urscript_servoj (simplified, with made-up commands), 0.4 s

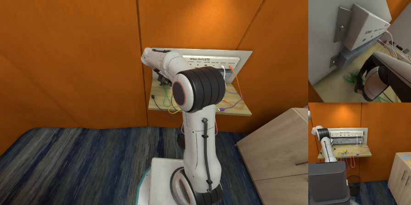R joints -23 24 84 -64 89 84, 679 116 901, 10 5 -99, 26 -96 -3, 0, tips 24 56 154, 26 76 156, 9 62 97, -14 58 87, -31 57 78. Torso joints 353. Base. Camera 20 162 1418, 67 4 -74, 7 -100 0
servoj([-0.3957, 0.4166, 1.4666, -1.1111, 1.5556, 1.4721])
rq_move(255)
set_thumb([0.024, 0.056, 0.154])
set_index([0.026, 0.076, 0.156])
set_middle([0.009, 0.062, 0.097])
set_ring([-0.014, 0.058, 0.087])
set_little([-0.031, 0.057, 0.078])
set_torso([0.353])
set_base([0.000, 0.000, 0.0000])

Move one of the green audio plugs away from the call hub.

servoj([-0.5015, 0.4417, 1.4377, -1.1859, 1.6787, 1.4550])
set_thumb([0.025, 0.061, 0.152])
set_index([0.027, 0.072, 0.154])
set_middle([0.009, 0.064, 0.090])
set_ring([-0.015, 0.060, 0.081])
set_little([-0.031, 0.059, 0.073])
set_base([0.000, 0.000, -0.0001])
